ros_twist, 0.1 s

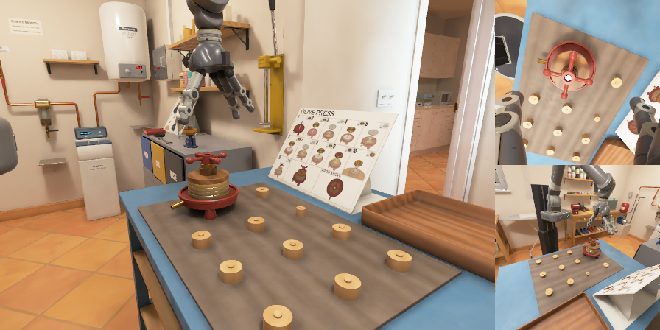R 601 -58 270, 0 0 -100, 99 -10 0, 152, tips 0 -93 176, 30 125 157, 0 90 178, -30 123 159. Base. Camera 21 -589 324, 79 57 -24, 58 -81 -1

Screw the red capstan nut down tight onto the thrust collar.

finished: true
